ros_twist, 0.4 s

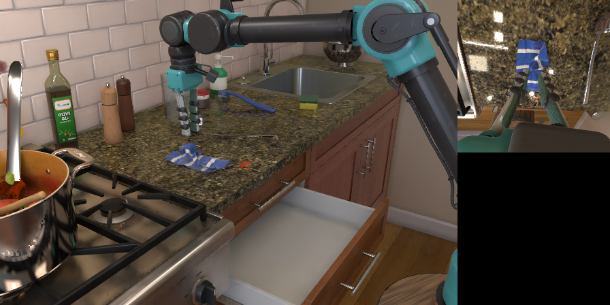R 887 273 1011, 3 -8 -100, 36 -93 8, 21. Camera -126 761 1414, 79 -47 -39, -51 -86 0

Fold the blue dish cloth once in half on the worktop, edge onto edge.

twist: {linear: {x: 0.012, y: -0.014, z: 0.011}, angular: {x: 0.15, y: 0.05, z: 0.00}}
gripper: {position: 0.021}
